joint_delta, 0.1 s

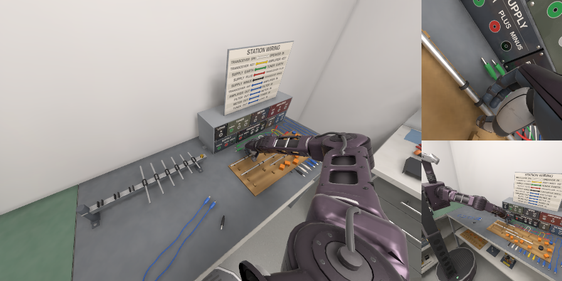R joints 75 73 -111 79 53 -20 29, 488 -489 875, 2 -26 -96, 100 7 0, 18, tips 13 24 105, 20 55 106, 5 55 105, -8 34 56, -18 33 50. Torso joints 734. Base. Head -28 42. Camera 124 -43 1462, 65 -35 -67, -47 -88 0

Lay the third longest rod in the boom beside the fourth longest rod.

R500500500500500500500492t500506500i500494500m500495500r500500500l500500499 B500500500 E501500
